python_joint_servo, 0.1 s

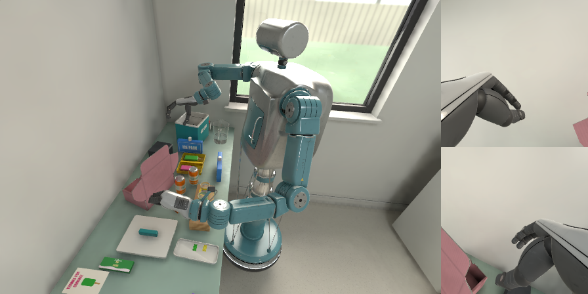R joints 85 32 -92 127 -157 97 -65, 477 -79 374, 40 19 -90, 89 -31 33, 66, tips 15 6 124, 21 88 125, 4 87 126. L joints 5 27 12 92 102 -28 -48, 548 349 294, 70 -49 -52, -65 -14 -74, 0, tips 15 -37 125, 16 -57 125, 7 -43 74. Torso joints 454. Base. Camera 428 830 837, -15 -81 -57, -99 16 4
right.servo_j([1.483, 0.559, -1.605, 2.224, -2.733, 1.687, -1.136])
right.gripper.move(0.066)
right.move_thumb(0.015, 0.006, 0.124)
right.move_index(0.021, 0.088, 0.125)
right.move_middle(0.004, 0.087, 0.126)
left.servo_j([0.090, 0.477, 0.203, 1.602, 1.773, -0.497, -0.835])
left.gripper.move(0.000)
left.move_thumb(0.015, -0.037, 0.125)
left.move_index(0.016, -0.057, 0.125)
left.move_middle(0.007, -0.043, 0.074)
torso.move(0.454)
base.move(0.000, 0.000, 0.000)

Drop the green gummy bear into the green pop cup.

right.gripper.move(0.067)
right.move_thumb(0.015, 0.007, 0.124)
left.servo_j([0.134, 0.515, 0.241, 1.561, 1.602, -0.787, -0.724])
left.move_index(0.016, -0.056, 0.125)
